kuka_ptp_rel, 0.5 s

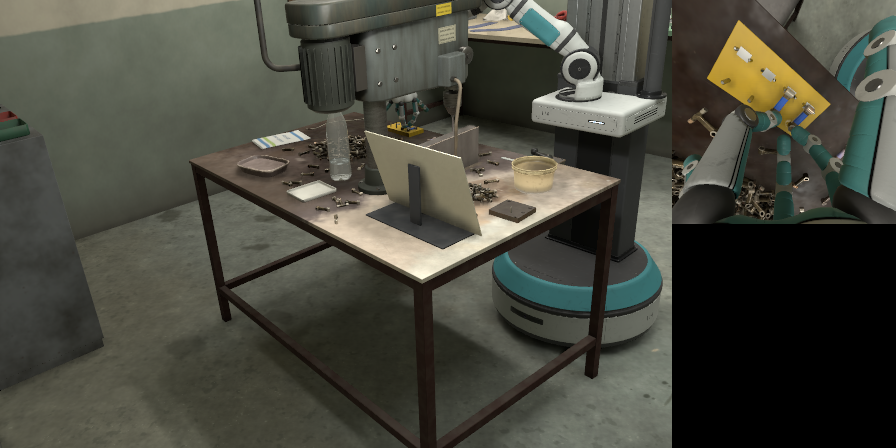R joints 61 41 84 -5 56 -130, 342 -542 48, -7 -1 -100, 30 95 -4, 20, tips 0 -18 146, 112 -37 130, 10 14 146, -11 14 146, -113 -37 129. Torso joints 514. Base. Camera 1956 1125 728, -54 -73 -42, -77 63 -9

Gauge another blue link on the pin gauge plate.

PTP_REL {A1 -2.72, A2 -13.38, A3 21.87, A4 0.21, A5 -7.83, A6 3.06}
GRIP(20.6)
SET_thumb({thumb_x 0.0, thumb_y -1.3, thumb_z 0.0})
